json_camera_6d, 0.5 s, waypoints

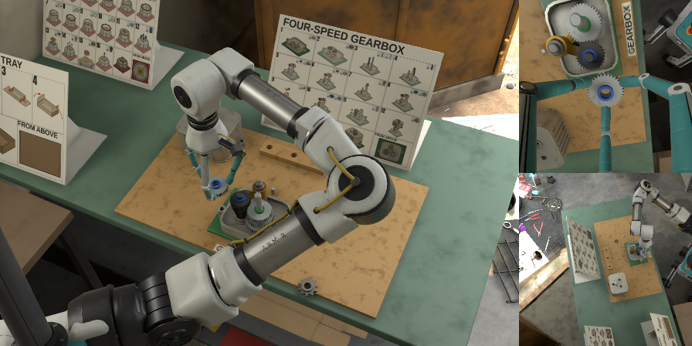R -96 27 1298, 6 63 77, -93 32 -19, 44, tips 0 -28 198, 24 14 199, -24 15 199. Base. Camera 1157, -7 -64 -77
{"arm": {"position": [-0.096, 0.027, 1.298], "rotation": [0.363, 0.705, -0.610, -0.930, 0.318, -0.185], "gripper": 0.044, "thumb": [0.000, -0.028, 0.198], "index": [0.024, 0.014, 0.199], "middle": [-0.024, 0.015, 0.199]}, "base": [0.000, 0.000, 0.000]}

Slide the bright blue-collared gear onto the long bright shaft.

{"arm": {"position": [-0.010, 0.026, 1.250], "rotation": [-0.116, 0.767, -0.631, -0.990, -0.039, 0.134], "gripper": 0.029, "thumb": [0.000, -0.011, 0.194], "index": [0.001, 0.001, 0.191], "middle": [0.000, 0.000, 0.191]}, "base": [0.000, 0.000, 0.000]}
